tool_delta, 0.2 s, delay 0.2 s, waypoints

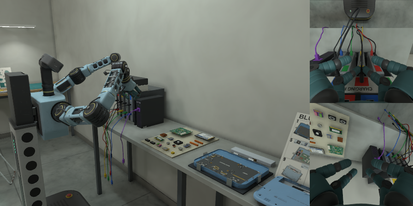R -125 308 1375, 28 85 45, -85 0 53, 36, tips 19 -26 111, 19 26 111, -19 18 131, -19 -18 131. L -287 311 1714, -4 100 -3, -61 0 79, 37, tips 19 27 111, 19 -26 111, -19 -7 128, -19 9 128. Base. Camera 1324, 0 24 97, 100 1 0

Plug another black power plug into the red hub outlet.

R499500501500501501501t500500500i500500500m500500499r500498500 L487500500499501500501t500500500i500500500m500518490r500481489 B500500500
